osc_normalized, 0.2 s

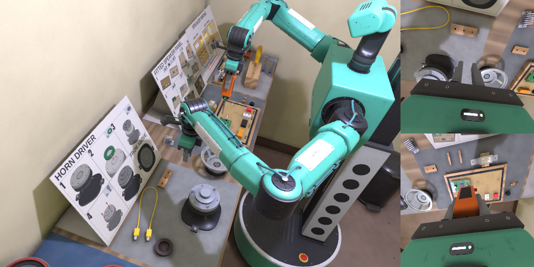R 502 -4 238, 1 0 -100, 0 -100 0, 42. L 546 376 141, 1 0 -100, -2 -100 0, 21. Base. Camera 371 1124 950, 14 -73 -67, -95 -29 12

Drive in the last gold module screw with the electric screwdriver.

[0.016, -0.026, -0.054, 0.001, 0.002, -0.010, 0.43, 0.000, 0.003, -0.001, 0.000, 0.000, 0.000, 0.62, 0.000, 0.000, 0.000]
